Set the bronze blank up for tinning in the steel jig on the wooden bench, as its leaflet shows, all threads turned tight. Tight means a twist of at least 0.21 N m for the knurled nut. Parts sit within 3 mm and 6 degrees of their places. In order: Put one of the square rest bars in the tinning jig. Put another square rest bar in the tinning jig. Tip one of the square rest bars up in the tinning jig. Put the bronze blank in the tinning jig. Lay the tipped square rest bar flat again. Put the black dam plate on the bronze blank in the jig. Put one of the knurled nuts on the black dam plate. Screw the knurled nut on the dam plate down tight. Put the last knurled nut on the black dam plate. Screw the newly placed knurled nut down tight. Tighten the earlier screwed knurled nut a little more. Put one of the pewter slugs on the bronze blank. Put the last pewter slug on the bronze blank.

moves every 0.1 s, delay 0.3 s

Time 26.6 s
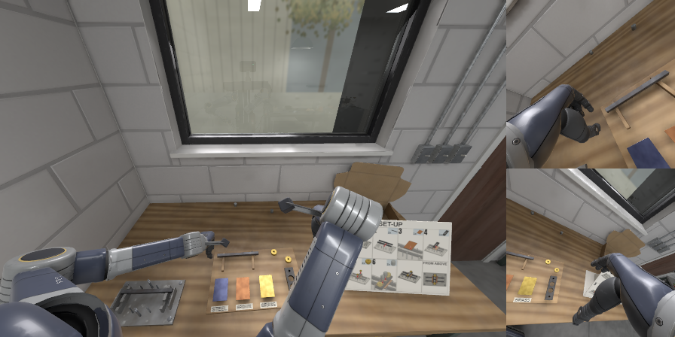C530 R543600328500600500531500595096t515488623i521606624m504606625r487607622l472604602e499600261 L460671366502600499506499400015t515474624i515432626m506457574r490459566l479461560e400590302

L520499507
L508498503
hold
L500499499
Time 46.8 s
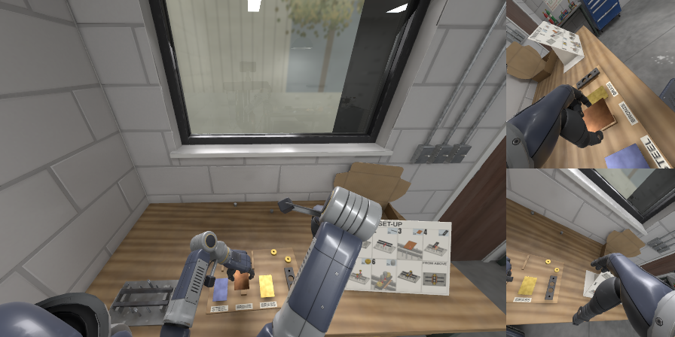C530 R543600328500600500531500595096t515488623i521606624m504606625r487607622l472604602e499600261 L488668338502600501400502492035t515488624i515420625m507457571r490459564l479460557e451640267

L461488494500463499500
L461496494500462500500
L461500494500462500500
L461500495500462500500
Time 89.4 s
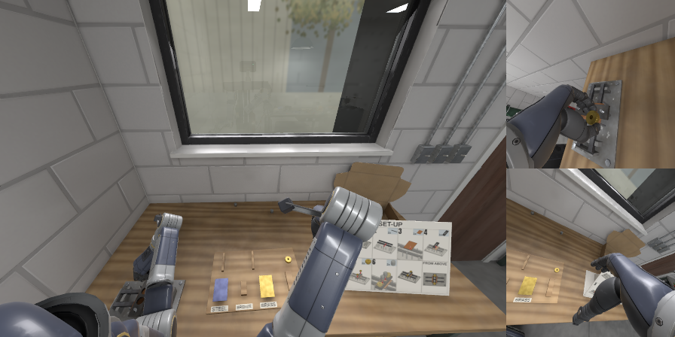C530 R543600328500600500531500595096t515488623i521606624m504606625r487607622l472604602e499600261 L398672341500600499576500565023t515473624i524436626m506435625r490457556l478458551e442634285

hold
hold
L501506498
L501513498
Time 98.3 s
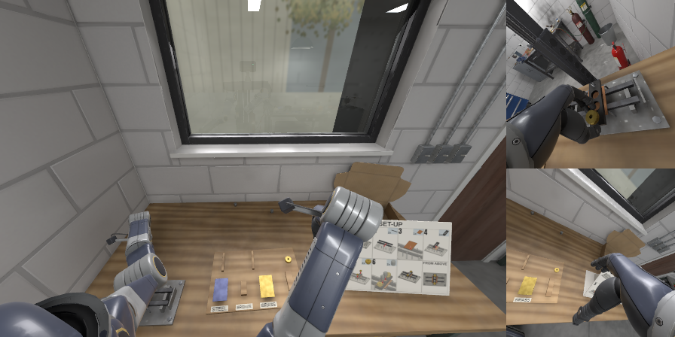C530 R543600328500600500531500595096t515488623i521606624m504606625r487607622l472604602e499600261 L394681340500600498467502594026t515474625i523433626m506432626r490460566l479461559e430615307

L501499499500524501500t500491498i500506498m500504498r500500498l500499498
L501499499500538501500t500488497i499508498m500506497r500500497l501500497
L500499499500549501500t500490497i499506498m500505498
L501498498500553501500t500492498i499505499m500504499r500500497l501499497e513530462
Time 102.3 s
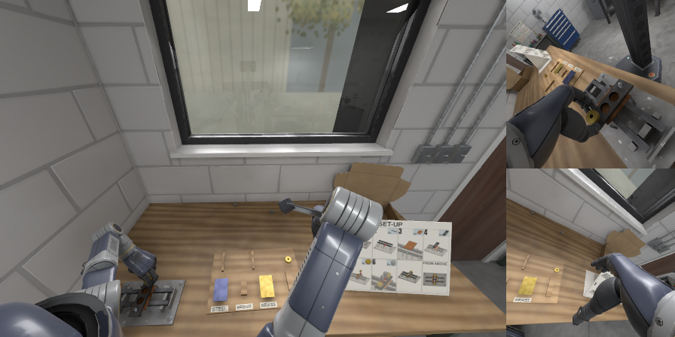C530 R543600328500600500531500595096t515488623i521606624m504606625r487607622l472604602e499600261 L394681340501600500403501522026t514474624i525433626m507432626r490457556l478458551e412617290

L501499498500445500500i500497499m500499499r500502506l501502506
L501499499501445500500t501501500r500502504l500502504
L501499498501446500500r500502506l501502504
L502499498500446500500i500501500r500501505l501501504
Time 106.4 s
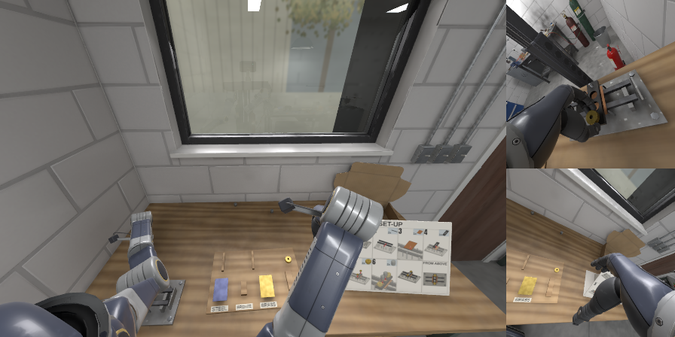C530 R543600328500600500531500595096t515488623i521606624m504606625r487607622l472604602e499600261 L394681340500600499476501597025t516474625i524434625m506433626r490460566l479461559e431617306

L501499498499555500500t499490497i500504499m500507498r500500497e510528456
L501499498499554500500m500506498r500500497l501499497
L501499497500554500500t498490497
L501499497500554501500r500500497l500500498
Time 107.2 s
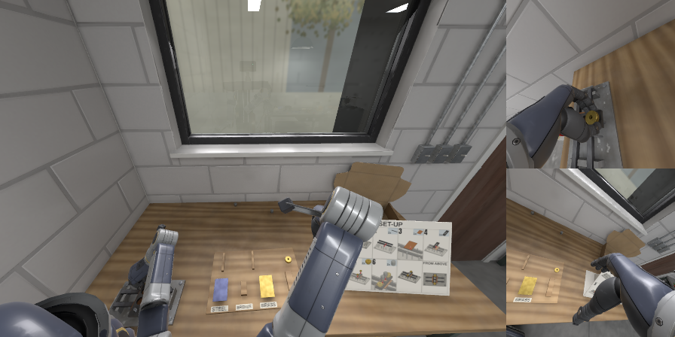C530 R543600327500600500531500595096t515488623i521606624m504606625r487607622l472604602e499600261 L394681340499600500598501517022t517472624i524436625m506434625r490460560l479460554e446640267

L498499496500542500500
L498499497501540500500t496491497r500499499l500499499
L497499497501539500500
L497499497501539500500
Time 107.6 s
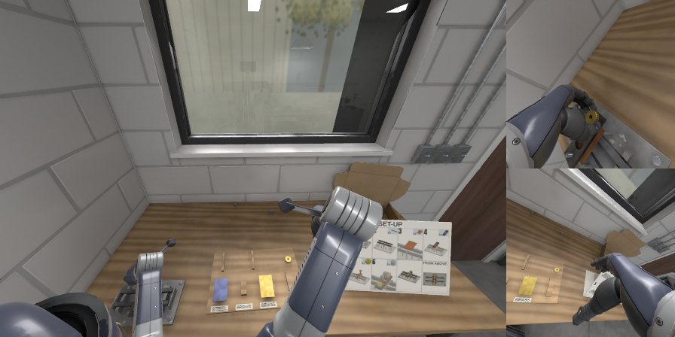C530 R543600328500600500531500595096t515488623i521606624m504606625r487607622l472604602e499600261 L395681340499600500584501446022t517471624i524435625m506433626r490459557l478459552e453641255

L496499497501541500500r500499499
L496499498500544500500
L496499498500547500500
L496499498501550499500e458492522
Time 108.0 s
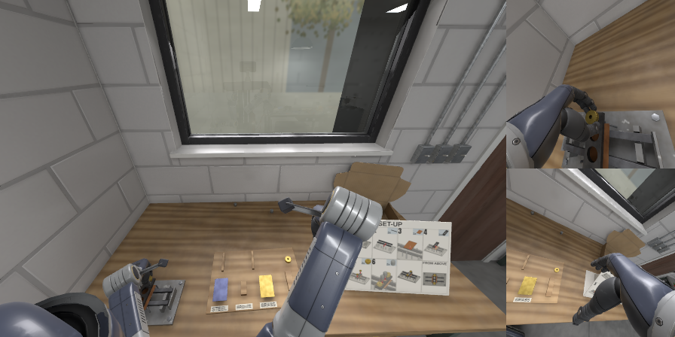C530 R543600328500600500531500595096t515488623i521606624m504606625r487607622l472604602e499600261 L395681340499600500537501407022t516471624i524435625m506433626r490458556l478458551e451641257

L496499499500553499500
L496498499500554499500
L497498500500554499500
L497498501500554500500
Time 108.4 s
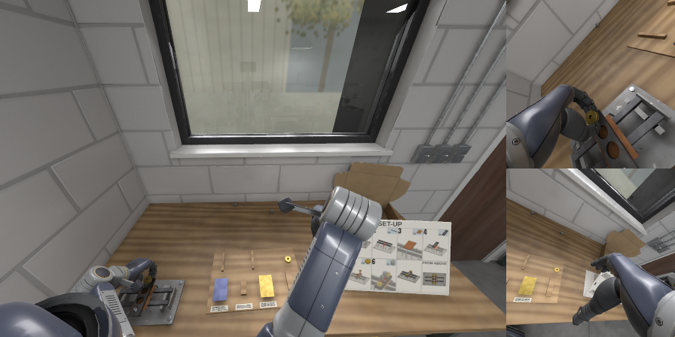C530 R543600328500600500531500595096t515488623i521606624m504606625r487607622l472604602e499600261 L394682340499600501464501407022t516472624i524436625m506434625r490457556l478458551e435638267

L497498501500554500500
L498498501500554499500
L499498501499552500500
L499498501499543500500
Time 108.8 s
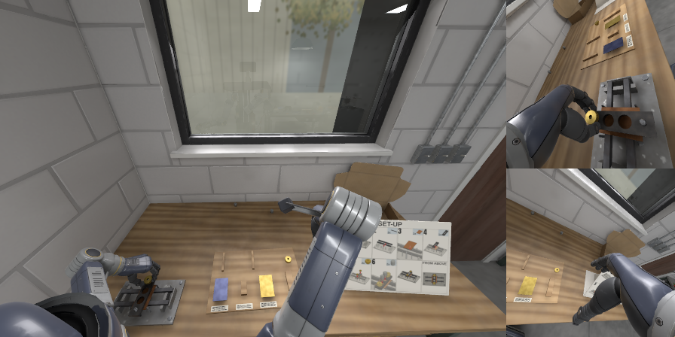C530 R543600328500600500531500595096t515488623i521606624m504606625r487607622l472604602e499600262 L394682340500600501407500464022t517472624i524435625m506434625r490457556l478458551e417626280

L499498501500531500500t495491498
L500498500500516500500
L500498500
hold
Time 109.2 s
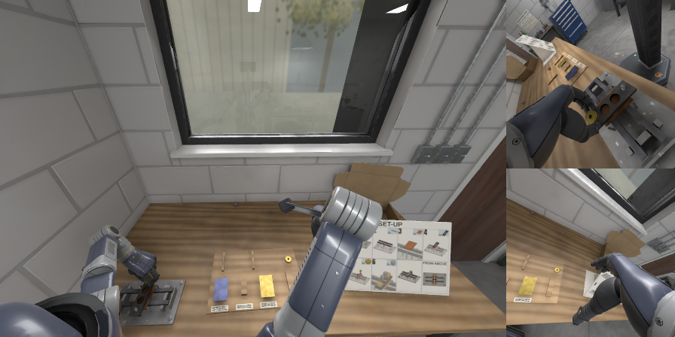C530 R544600328500600500531500595096t515488623i521606624m504606625r487607622l472604602e499600261 L394682340500600499406501534022t516471624i524435625m506433625r490457556l478458551e411615293

hold
L501498501501498499500t498494498i499502499m500505498
L501498501501495499500t499498500i500501500m500502500
L501498502500485499500t500501500i500499500m500499500
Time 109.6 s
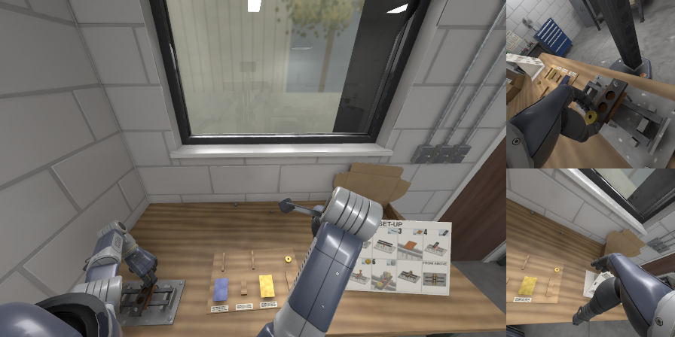C530 R543600328500600500531500595096t515488623i521606624m504606625r487607622l472604602e499600261 L394682340500600499410501543022t515471624i524435625m506433625r490457556l478458551e411614294

L502497502500474499500t500502500i500498500m500498500
L501498500501460499500t500503500i500497500m500497500
L500498498500450500500t500503500i500497500m500497500
L500498497500446500500
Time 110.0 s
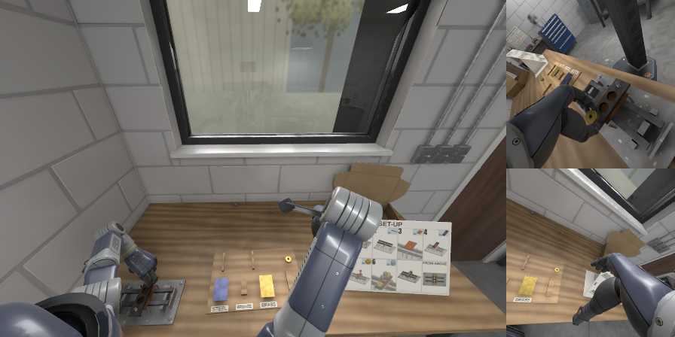C530 R544600328500600500531500595096t515488623i521606624m504606625r487607622l472604602e499600261 L394681340501600500404501529025t515473624i524433625m507432626r490457556l478458551e411617291

L501498498500445499500t500502500r500501502l500501501e532531465
L501498498500445499500r500501504l501502503
L501499499500445500500i499499500l501502506
L501499499500445500500t500501500r500501506l500500504
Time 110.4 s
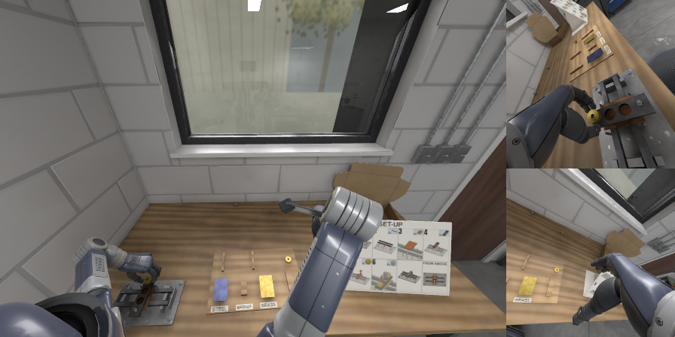C530 R544600328500600500531500595096t515488623i521606624m504606625r487607622l472604602e500600261 L394681340501600501411501455032t515476624i524430625m507429626r490457556l478458551e422631275

L501499500500446500500l500500502
L501499499500449500500r500501505l500500502
L501499499500452500500r500500502
L501499500500455501500r500500502
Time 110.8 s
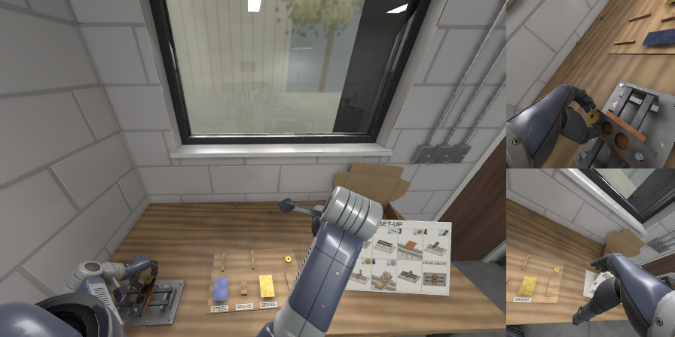C530 R543600328500600500531500595096t515488623i521606624m504606625r487607622l472604602e499600261 L394681340501600501474501403033t515477624i524429625m507429626r490459562l478460556e442640263

L501499501500458501500l500500502
L501499501500460500500
L501500501500460500500
L502500500499460500500
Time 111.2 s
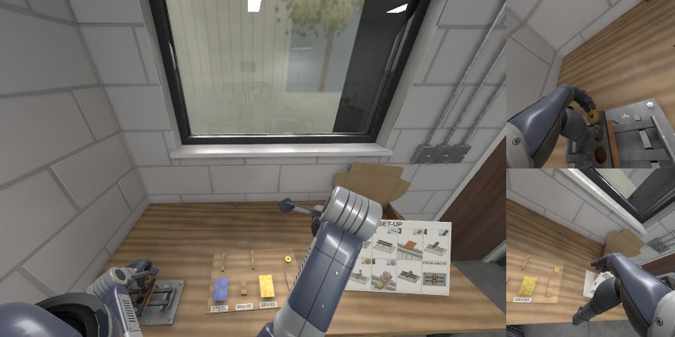C530 R543600328500600500531500595096t515488623i521606624m504606625r487607622l472604602e499600261 L394681340501600501545501411033t515477624i523429625m507429626r490459565l478460558e453641256

L501499500499458500500
L500499500499454500500
L500500500499451500500e477496534
L501499501499448500500
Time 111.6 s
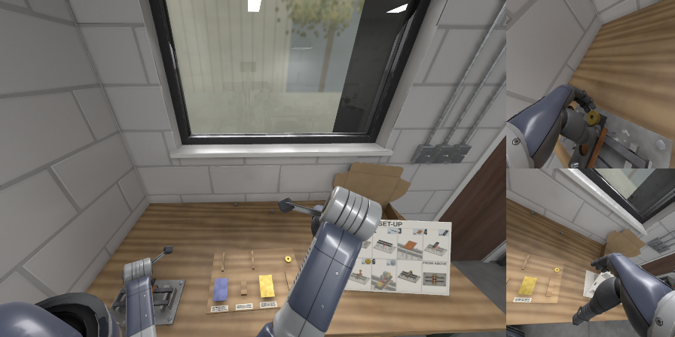C530 R543600328500600500531500595096t515488623i521606624m504606625r487607622l472604602e499600261 L394681340500600501589500453033t515477624i523429625m507429626r490459566l478460559e451641258

L500499500499446500500
L501499500499445499500
L501498499499445499500
L501498499499445499500
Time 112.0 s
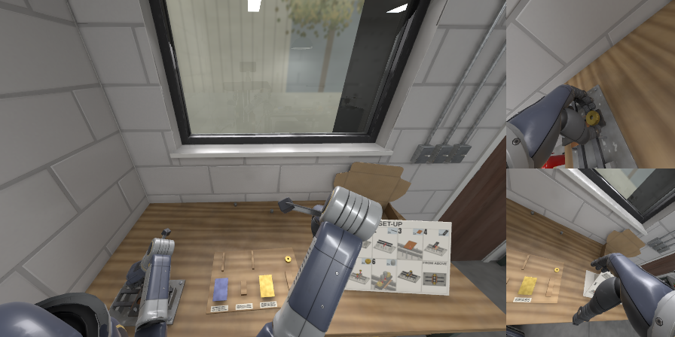C530 R543600328500600500531500595096t515488623i521606624m504606625r487607622l472604602e499600261 L394681340499600501596500528033t515477624i523429625m507429626r490459566l478460559e443638275

L501498499499445499500
L501498499500445499500
L501498498500448499500
L501498498500457499500
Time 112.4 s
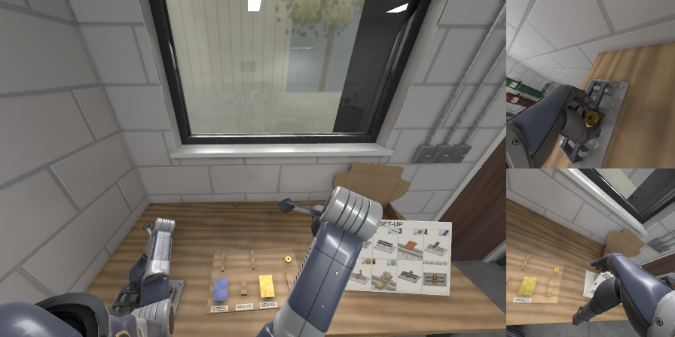C530 R543600328500600500531500595096t515488623i521606624m504606625r487607622l472604602e499600261 L393681340499600500552500585033t515477624i523429625m507429626r490459566l478460559e439630291

L501498499500469499500
L501498499500484500500
hold
hold
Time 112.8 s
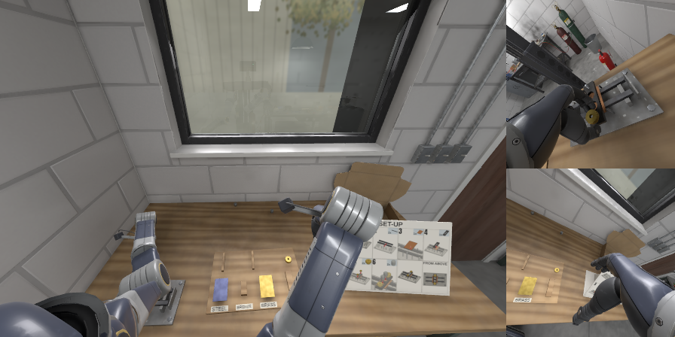C530 R543600327500600500531500595096t515488623i521606624m504606625r487607622l472604602e499600261 L394681340501600499473501596033t515477624i523429625m507429626r490459566l478460559e430615307

hold
L501499498t500496500i500504500m500506500
L500499497500502500500
L500499497500503500500t500496500i500504500m500506500
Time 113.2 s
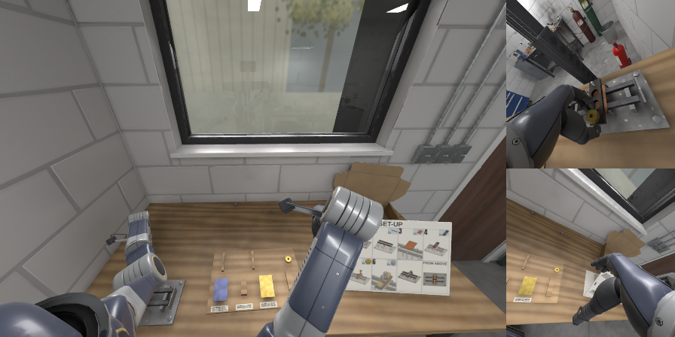C530 R543600328500600500531500595096t515488623i521606624m504606625r487607622l472604602e499600261 L394681340501600499465501594033t515477624i523429625m507429626r490459566l478460559e429614307

L501499497500505500500t500496500i500504500m500500499
L501499498500514500500t500496500i500504500
L501499498501525500500t500501500i500504500
L501499498501538501500t500497499i500501499m500504499
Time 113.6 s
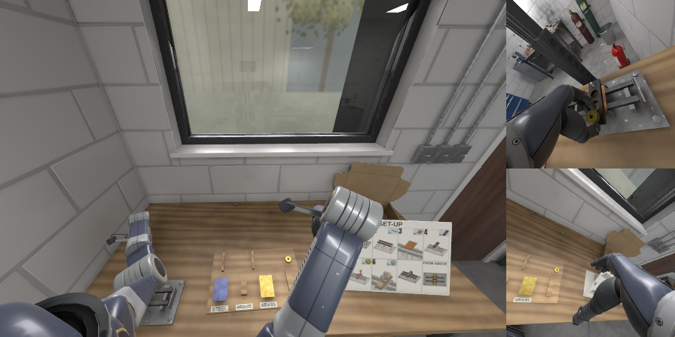C530 R543600328500600500531500595096t515488623i521606624m504606625r487607622l472604602e499600261 L394681340501600499467501594026t515474624i523433625m506433626r490459566l478460559e430615307

L501500498500549501500t500493498i500503499m500506499r500500498l501500498
L502500499500554501500t500487497i499503499m500507499r500500497e513529463
L501499499500554501500l501500497
L501499498500554500500t499488497i499504499r500500497
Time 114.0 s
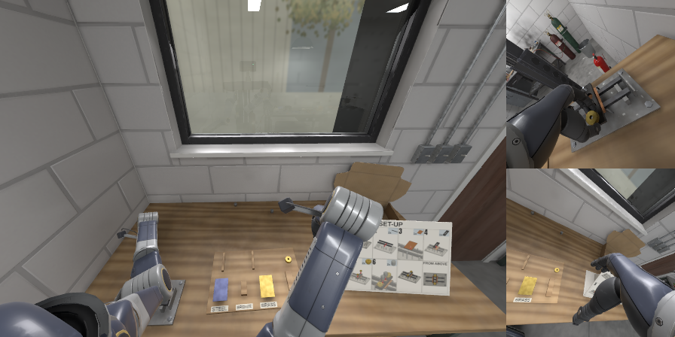C530 R543600328500600500531500595096t515488623i521606624m504606625r487607622l472604602e499600261 L394681340500600500514500599025t516474624i524435625m506433625r490459566l478460559e437625298

L501500498500555500500r500500497l500500498
L501500498500554501500t498489497l500500498
L501499497500554501500r499500497l500499498
L500499497500552501500
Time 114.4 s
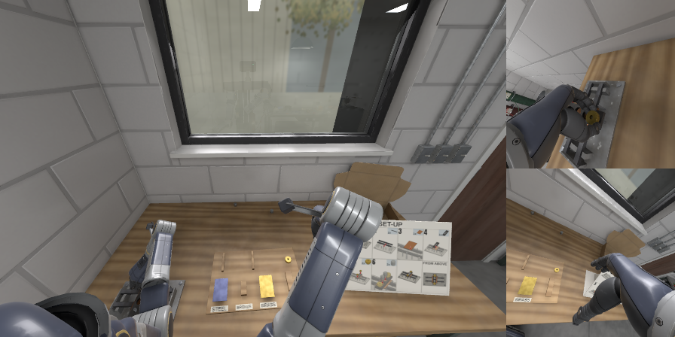C530 R543600328500600500531500595096t515488623i521606624m504606625r487607622l472604602e499600261 L394681340500600500583500556023t517472624i523435625m507434626r491460562l479460556e442637277

L500500497501550501500m499506497r500499497l500499498
L500500497501546500500
L499499497500542500500
L499500497500540500500t497491498m500507498r500499498l500499498
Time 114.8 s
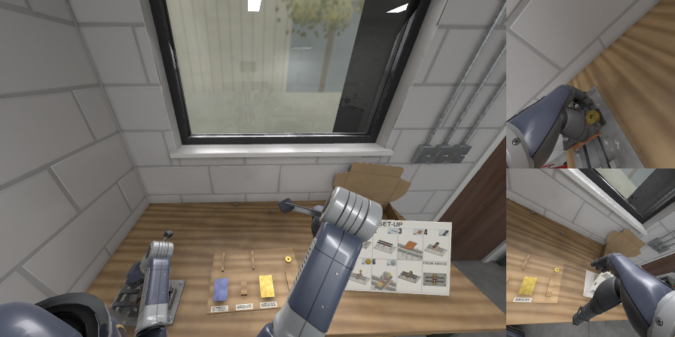C530 R543600328500600500531500595096t515488623i521606624m504606625r487607622l472604602e499600261 L395681340499600500598501478023t517472624i523435625m507434626r490460559l479459554e450641259

L498500497501540500500
L498499497501540500500
L498499497501541500500r499499499
L497500498501544500500
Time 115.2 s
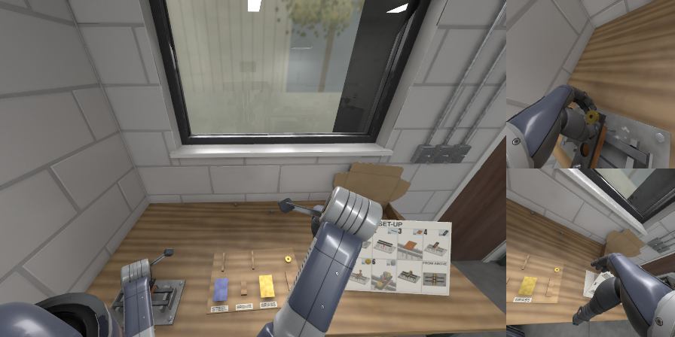C530 R543600328500600500531500595096t515488623i521606624m504606625r487607622l472604602e499600261 L395682340500600500564500423023t516471624i523434625m506433625r490458557l478459552e454641255

L497500498501547499500e467496520
L498499498500550499500
L498499499500553500500
L498499499500554499500
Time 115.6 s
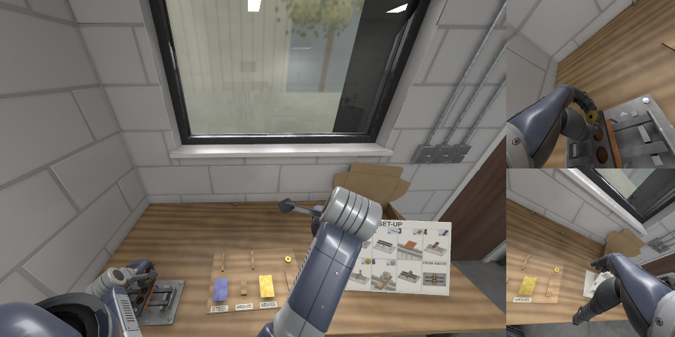C530 R543600328500600500531500595096t515488623i521606624m504606625r487607622l472604602e499600261 L394682340499600501503501400023t515472624i523435625m506434625r490458556l478458551e445640261

L498499499500554499500
L498499500500555499500
L499499500500555499500
L499499500500554500500
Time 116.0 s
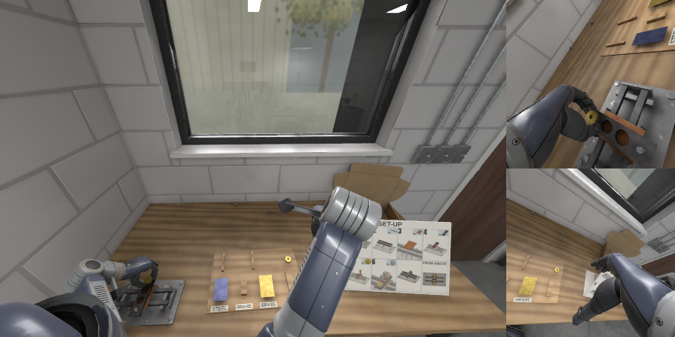C530 R543600328500600500531500595096t515488623i521606624m504606625r487607622l472604602e499600261 L394682340500600501430501429023t515472624i523435625m506434625r490457556l478458551e426633273

L499499500500552500500
L500499500499543499500
L500498500499531500500
L500498500500516500500
